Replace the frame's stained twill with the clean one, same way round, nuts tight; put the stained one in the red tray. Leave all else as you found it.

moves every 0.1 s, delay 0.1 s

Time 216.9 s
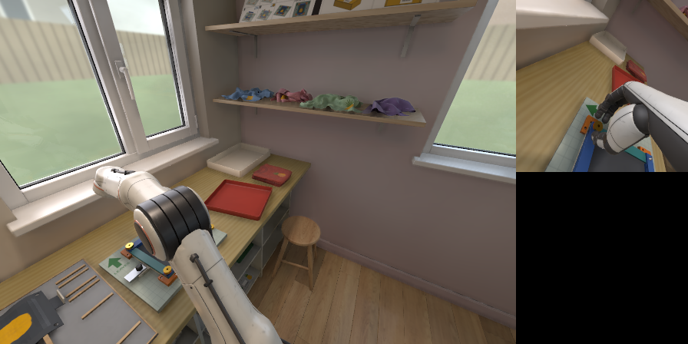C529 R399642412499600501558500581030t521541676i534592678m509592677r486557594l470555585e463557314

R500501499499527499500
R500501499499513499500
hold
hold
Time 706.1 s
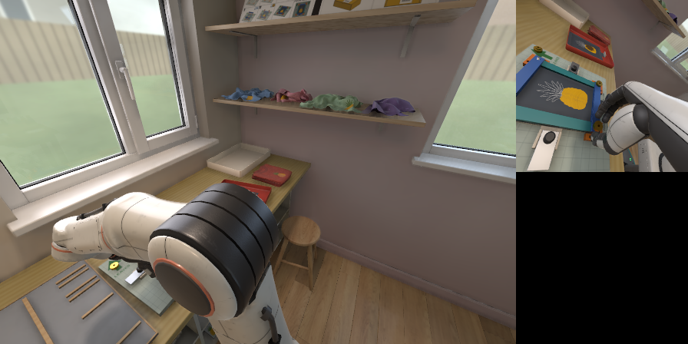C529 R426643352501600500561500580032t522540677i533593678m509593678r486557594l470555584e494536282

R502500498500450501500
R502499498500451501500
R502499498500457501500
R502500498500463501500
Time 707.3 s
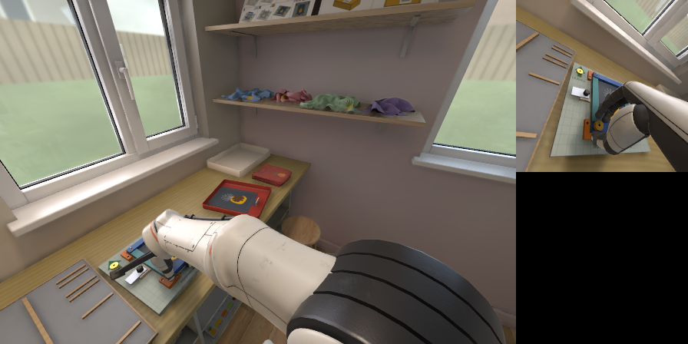C529 R426643352501600500434500575032t522540677i533593678m509593678r486557594l470555584e519537264

R501500500500485501500
R501500500500485500500
R501499501499485500500
R501499501499485501500
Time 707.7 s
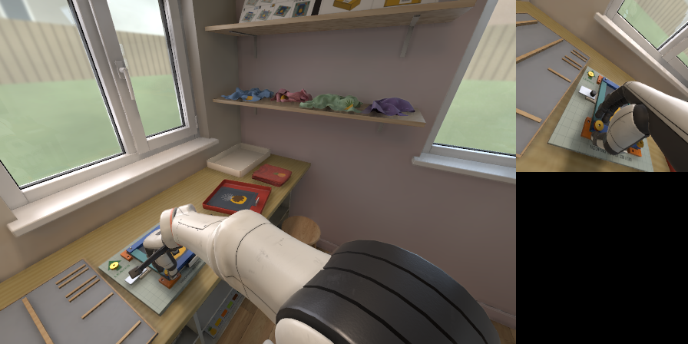C529 R427643352501600501420500560032t522540677i533593678m509593678r486557594l470555584e517537264

R500500500500484501500
R501501500500482500500
R501500500499479500500
R500499501499477500500
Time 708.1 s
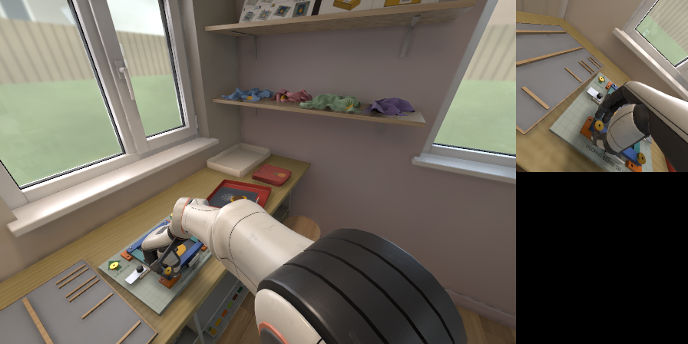C529 R426643352500600501406500533032t522540677i533593678m509593678r486557594l470555584e512536269

R500500501500475500500
R501501500499471500500
R501501500499465500500
R501500500499464500500
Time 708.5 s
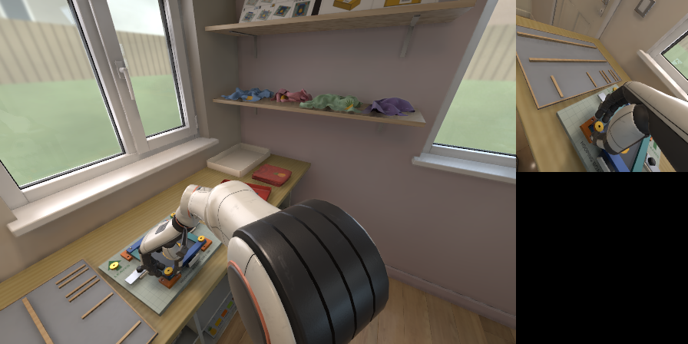C529 R426643352500600501401500489032t522540677i533593678m509593678r486557594l470555584e505535279

R501500500499476500500
hold
hold
hold
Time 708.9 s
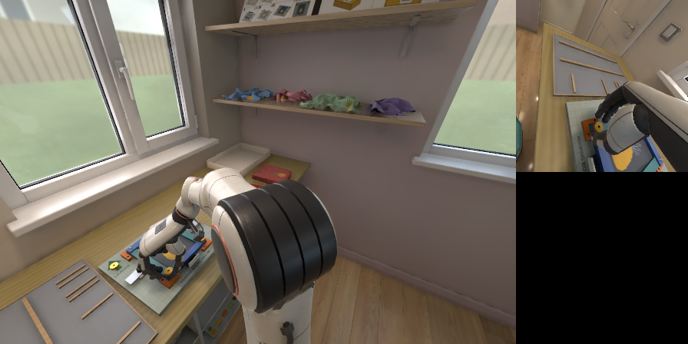C529 R426643352499600501405499468032t522540677i533593678m509593678r486557594l470555584e502536285

R502502500t500503500i500498500m500498500
R503504500t500509500i500492500m500492500
Rt500505500i500495500m500496500
Rt500508498i500496499m500497499r500500499l500500499
R501499500t501515495i499494498m499493497r500500496l501501497
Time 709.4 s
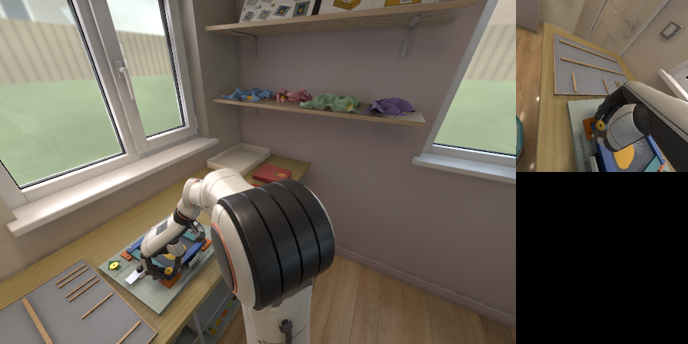C529 R427644352499600500405499468021t522546677i533587678m509588678r486557594l470555584e502536286

Rt501516495i499494498l501501496
Rt501509497i499497499m500494498r500500496l501501496
R501499500500501500500t501512496i499495498m500492497r500500496l501501496
R501499500500511500500t501515495i499493498m500491496r500500496
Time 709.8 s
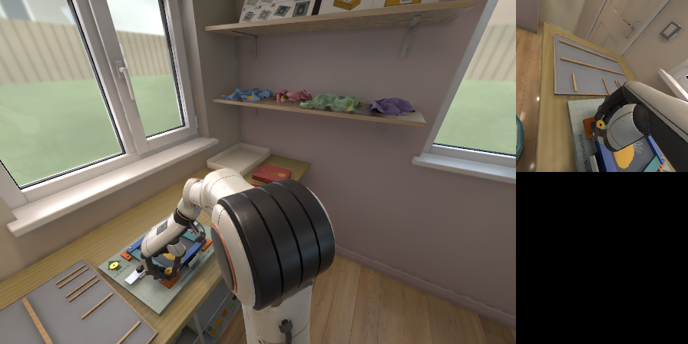C529 R427644352499600500405499468017t522549676i533586677m509588678r486557589l470556580e502536286

R501499500500521500500t501517495m500490496r500501496l500501497
R501499499500525500500t502518495i499492498m500489496r500501496l500501497
R500499500501526500500t503516495i499494498m500490496r499501496l500501497
R500498500501527500500t504518494i499494498m499488495r499501496l500501497
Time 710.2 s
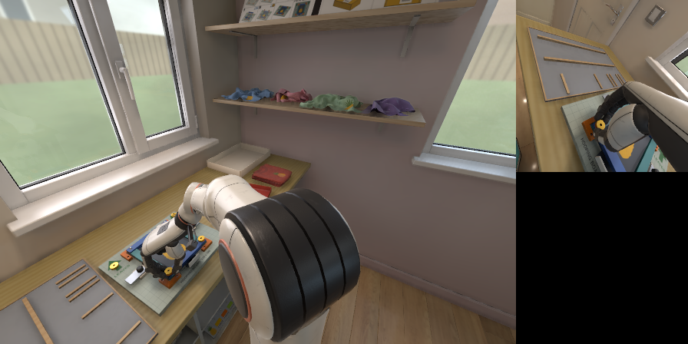C529 R427644352500600499400500493016t520549675i533584677m509589678r486558585l470558576e505535279

R501498501501527500500t505516495i499496499m499489496l500501497
R501499501501525500500i499497499m499488495r500502498l500501498
R501499500501524500500t506517495i498495499m499487495r500502498
R500498500501516500500t507520494i498495498m499485494
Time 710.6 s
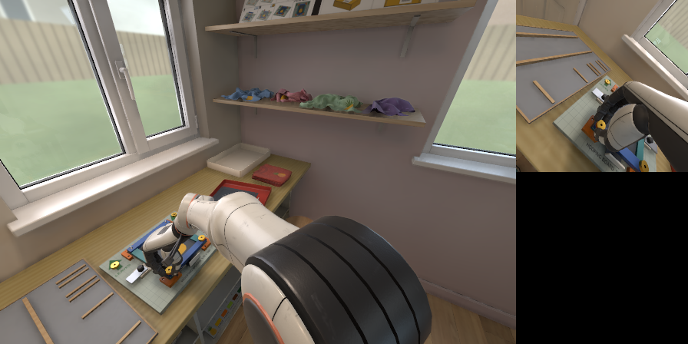C529 R427644352500600499407500536015t518550675i534582676m509590678r486559580l469559572e513536268

Rt508522493i498493498m499483493r499502499
R501499501t508525491i498493497m499481492
R501499500500501500500m499481492
Rt502524492i499494498m499480492
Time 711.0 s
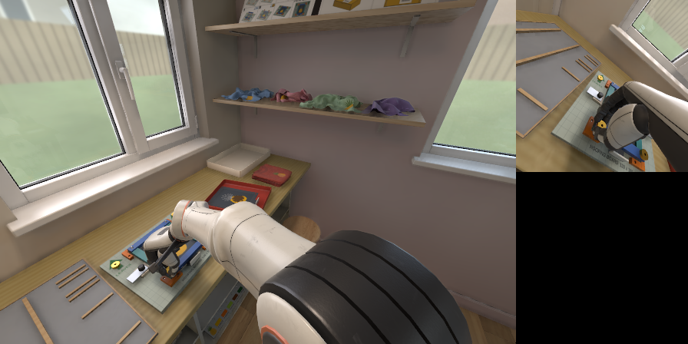C529 R427644352500600500411500545012t523552675i533580676m509590678r485561579l469559572e514536267

Rt502523492
Rt501520493i499495498m500482493
Rt501508497i499498499m500492497
Rt500500499i500501500m500500499
Rt500499500i500501500m500501500
Rt500499500i500502500m500502500
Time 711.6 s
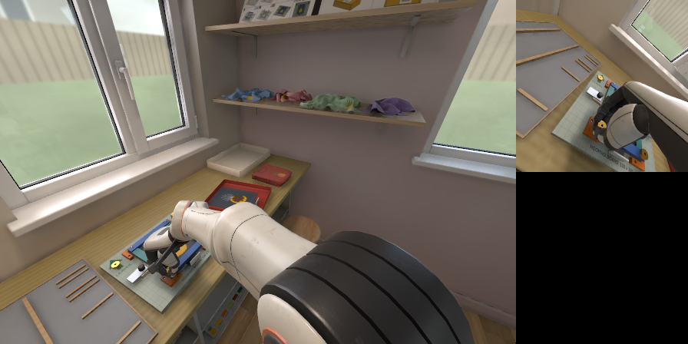C529 R427644352500600500411500546014t523550675i533581676m508591678r485561579l469559572e514536266

Rt500498500i500502500m500502500
Rt500496500i500505500m500504500r500500501l500500501
Rt499493501i500508501r500500504l500499502
Rt499493501i500510502m500501500r501496508l501497507
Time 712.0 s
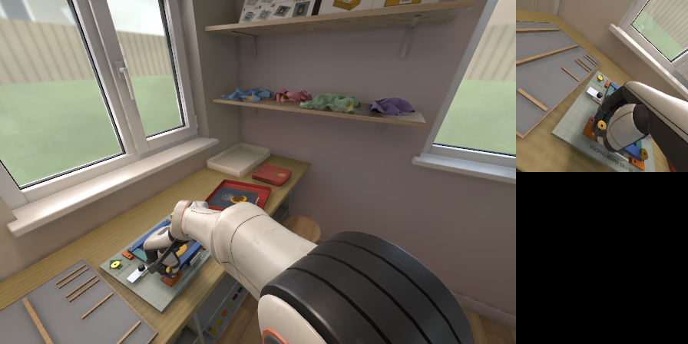C529 R427644352500600500411500546021t523547676i533585676m508595679r485561580l469559573e514536266

Ri501506501m500497499r500498505l501498505
Rr500496506l501498507
Rt500498500r500498505l501499506
hold
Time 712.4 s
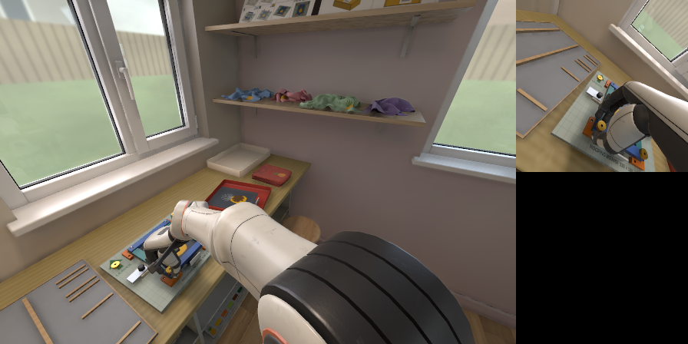C529 R427644352500600500411500546030t522542676i534592678m508593678r486557588l469556580e514536266

R501499500r500500503
R501497500m501500500r500501502l500500501
R500488500r500501502
R499477501
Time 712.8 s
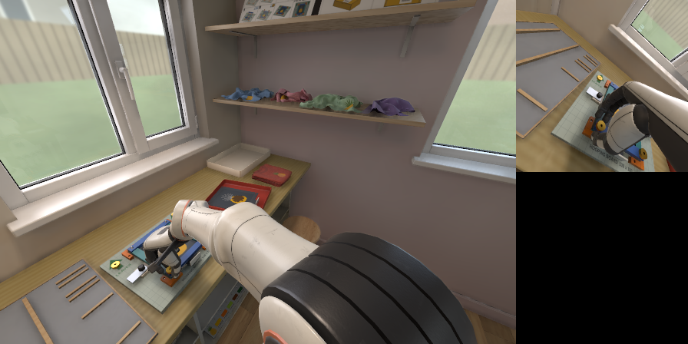C529 R427642352500600500411500546031t522540676i534592677m509593678r486557593l469556584e515536265

R485480504500498500500
R466492507500497500500
R453500509500496500500
R449500510500496500500
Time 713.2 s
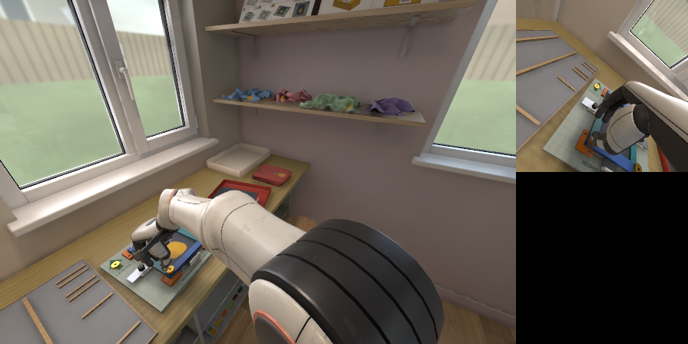C529 R415637354500600500410500543031t522540676i534592677m509593678r486557593l469556584e510535273

R447500510500496501500
R448500509500495501500
R448499510500495501500
R448499510501496502500
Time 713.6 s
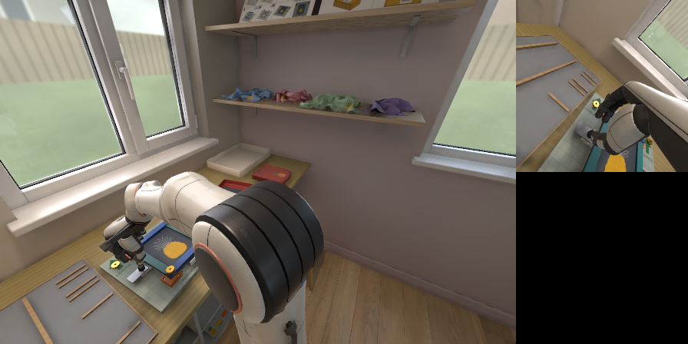C529 R395637358502600500407502537031t522540676i534592677m509593678r486557593l469556584e499536284

R453505509501495502500
R460512507500493502500
R475519505500493502500
R491522502501493502500
